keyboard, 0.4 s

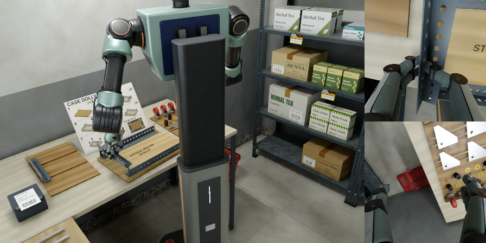R 109 674 1759, 0 100 0, -94 0 -35, 126, tips 0 -75 146, 12 74 147, -12 74 147. L -375 799 1230, -16 99 -1, 69 12 71, 0, tips 0 3 142, 12 -8 147, -12 -9 147. Base. Camera 895, -3 46 89, 100 6 0

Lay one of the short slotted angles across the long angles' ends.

L> f10
